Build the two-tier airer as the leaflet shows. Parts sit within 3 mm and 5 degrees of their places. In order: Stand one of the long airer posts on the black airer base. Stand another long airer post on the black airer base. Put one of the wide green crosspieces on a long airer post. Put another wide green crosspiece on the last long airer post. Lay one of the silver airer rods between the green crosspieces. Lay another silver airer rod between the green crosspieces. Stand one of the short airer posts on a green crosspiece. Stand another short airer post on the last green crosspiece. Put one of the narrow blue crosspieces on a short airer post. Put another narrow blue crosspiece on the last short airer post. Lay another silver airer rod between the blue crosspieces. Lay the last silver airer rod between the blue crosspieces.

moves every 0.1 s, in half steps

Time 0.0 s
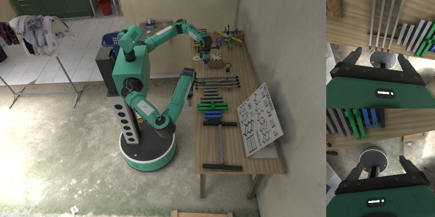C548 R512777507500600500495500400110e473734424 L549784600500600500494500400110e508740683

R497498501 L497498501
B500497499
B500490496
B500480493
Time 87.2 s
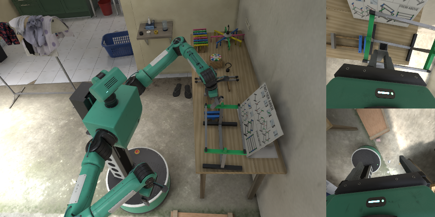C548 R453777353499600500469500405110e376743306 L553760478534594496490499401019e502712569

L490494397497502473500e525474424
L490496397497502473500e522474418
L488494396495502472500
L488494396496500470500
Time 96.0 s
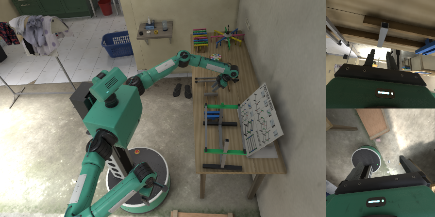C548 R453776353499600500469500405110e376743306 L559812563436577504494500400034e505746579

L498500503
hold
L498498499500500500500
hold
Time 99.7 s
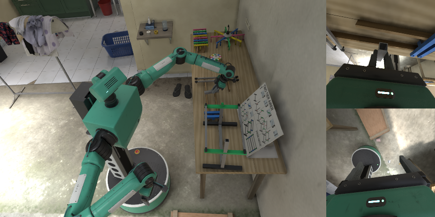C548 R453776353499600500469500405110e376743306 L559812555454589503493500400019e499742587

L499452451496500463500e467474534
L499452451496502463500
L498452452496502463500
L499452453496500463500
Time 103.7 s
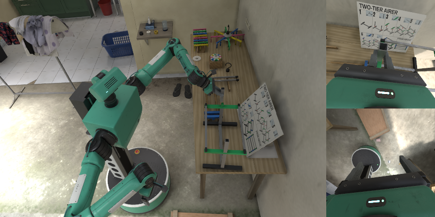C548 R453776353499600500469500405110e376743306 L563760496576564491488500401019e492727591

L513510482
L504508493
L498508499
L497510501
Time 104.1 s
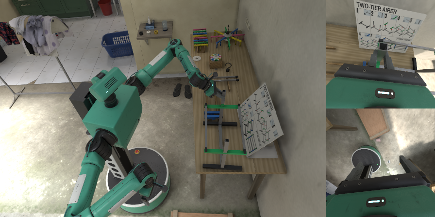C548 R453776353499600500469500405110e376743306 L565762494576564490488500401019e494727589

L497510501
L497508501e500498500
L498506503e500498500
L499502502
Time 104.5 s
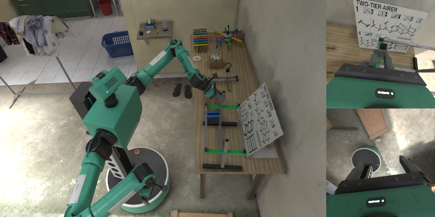C548 R453776353499600500469500405110e376743306 L565764494576564490487500401019e494727589

L497500501
hold
hold
L499506502
L499516502
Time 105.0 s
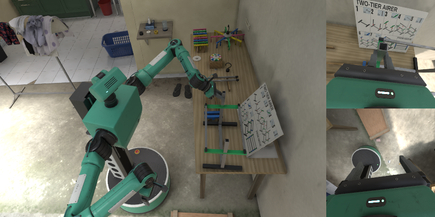C548 R453776353499600500469500405110e376742306 L565765494576564490487500401019e495728589

L497520501
L497518501
L499510502
L499504502498500499519
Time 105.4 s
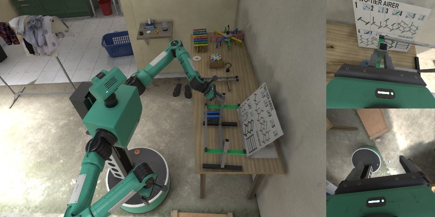C548 R453776353499600500469500405110e376742306 L565769494576564490487500401019e495729589

hold
hold
hold
hold
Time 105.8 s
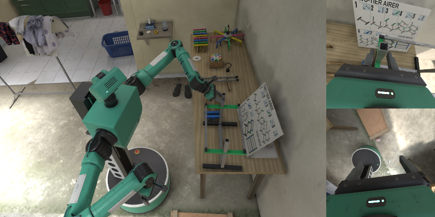C548 R453776353499600500469500405110e376742306 L565769494577563490487499401038e495730589

hold
L487494502
L476492505
L465488505
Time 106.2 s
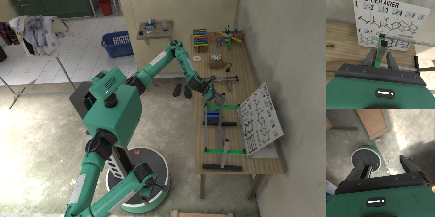C548 R453776353499600500469500405110e376742306 L562769495577563490487499401038e494730590

L460488509e487492511
L464500523501500503500
L471516539500500504489
L475534559501498505500
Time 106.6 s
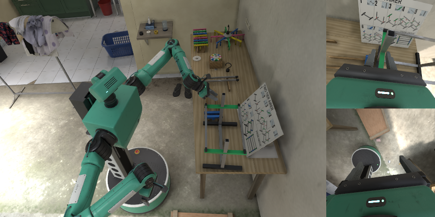C548 R453776353499600500469500405110e376743306 L555770501575565490488499401027e489731595

L478550573500498507500
L481562577499496509500
L482570571501496510500
L484582555501496510500
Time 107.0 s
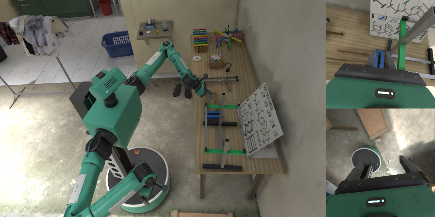C548 R453776353499600500469500405110e376743306 L551784516571570492490499400027e478741606

L486592540501496510500
L486596524501496510500e495518504
L487596511502498508500e510506494
Re503504499 L492588498500498507500
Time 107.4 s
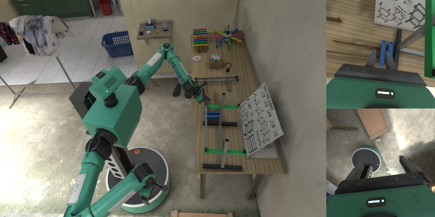C548 R453776353499600500469500405110e376742306 L549805521566575495492500400027e476745608

L493576492500498507500
L494552490
L495528493
L497512498
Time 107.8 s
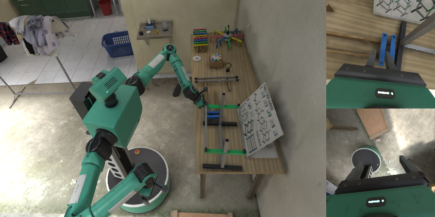C548 R453776353499600500469500405110e376743306 L548816519565576495493500400027e481747605

hold
hold
L498498499
L498500499
L505506496
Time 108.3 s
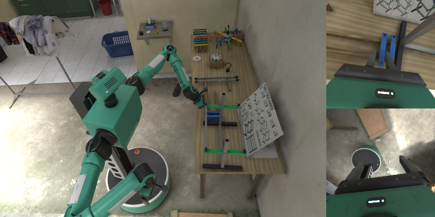C548 R453776353499600500469500405110e376743306 L548816518565576495493500400027e481747605

L511512493
L514524487e529492478
Re503502499 L514534487e531498474
L509536492
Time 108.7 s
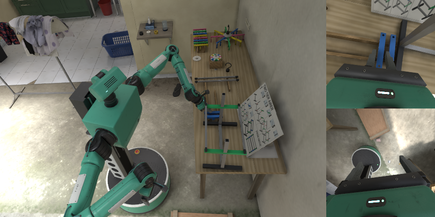C548 R453776353499600500469500405110e376743306 L551821516565576495493500400027e486747601

L503532499
L497520501
L497516501
L497510501
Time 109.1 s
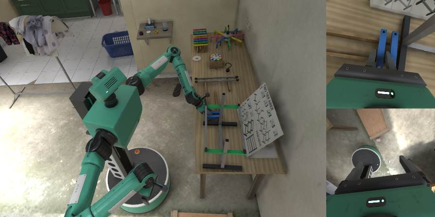C548 R453776353499600500469500405110e376743306 L552827516564576495493500400027e488749600

L499504502
L499500502
hold
L497498501500498500473
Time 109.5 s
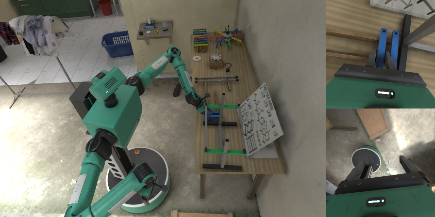C548 R453776353499600500469500405110e376743306 L552828516564576495493500400027e488749600

hold
L498500499500500500500
hold
hold
L499500502
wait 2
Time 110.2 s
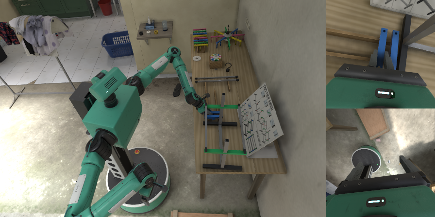C548 R453776353499600500469500405110e376743306 L552828516565576496493500400019e488749599

L499486502
L499468502
L498442503
L498420508e477480516
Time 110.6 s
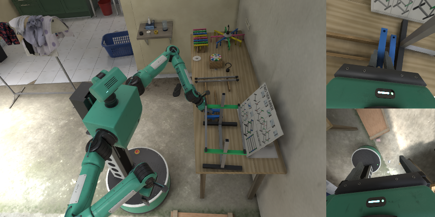C548 R453776353499600500469500405110e376743306 L552819516564576496494500400019e486748601

L500402516e468476523
L501392522500502500500e462478526
L502388524e462480526
L502390524
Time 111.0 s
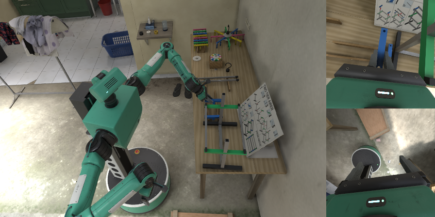C548 R453776353499600500469500405110e376744306 L552796521564576495492500400019e478743607

L502390524
L502390524500502500500
L501388514
L499388502
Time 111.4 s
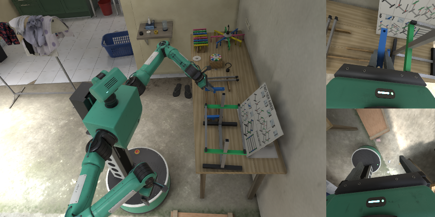C548 R453776353499600500469500405110e377744306 L553772525564577494492500400019e473742610

L499396478501502498500e524458479
L498408452e538442466
L497428425500502500500e552434449
L495448405e562438437
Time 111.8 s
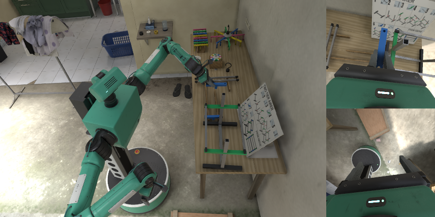C548 R453777353499600500469500405110e376743306 L552755513564577494490500400019e480730603

L492466394e564438426
L491480388e562440421
L491486388498502499500e559446414
L493488389e555452409
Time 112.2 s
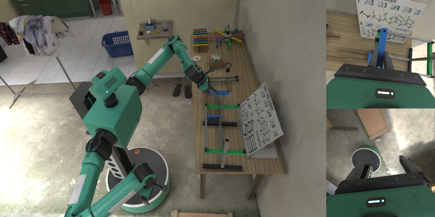C548 R453776353499600500469500405110e376743306 L551751488564576493490500401019e493717586

L493488389e551458405
L493488389501502498500e547462400
L493488389e540464399
L492488391498502499500e535470396
